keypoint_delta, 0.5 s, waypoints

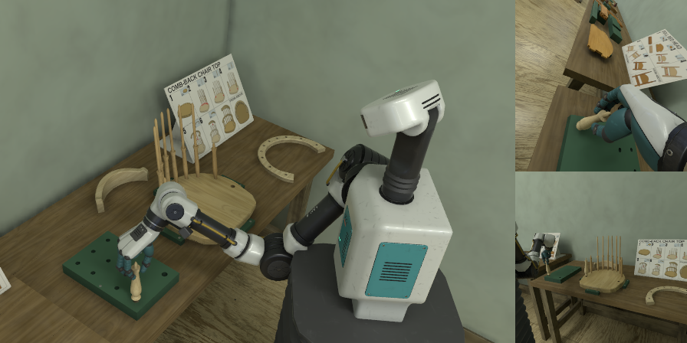R -187 1093 979, -3 100 -3, -78 -4 -62, 17, tips 15 26 124, 24 58 125, 6 59 125, -10 41 66, -22 39 60. Base. Camera 1244, 7 60 80, 99 -12 0

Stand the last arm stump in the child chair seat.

R500478500494499496505499505t500500500i500492500m500491500r500500500l501500500 B500500500
